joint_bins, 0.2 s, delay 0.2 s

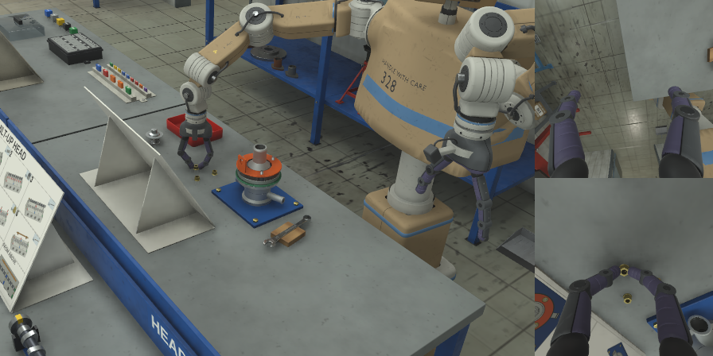R joints 85 36 -125 55 -56 17 -34, 456 -431 17, 0 0 -100, -87 50 0, 9, tips 0 -13 146, 0 13 146. L joints -24 147 24 89 -76 50 -149, 372 427 382, 0 0 -100, 0 -100 0, 126, tips 0 75 146, 0 -74 147. Torso joints 603. Base. Camera 1099 991 961, -45 -72 -53, -86 50 6

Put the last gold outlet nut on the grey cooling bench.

133 130 129 132 124 127 128 52 128 124 128 128 131 128 128 128 128 128 128 128 128 255 128 128 128 128 128 128 128 128 128 128
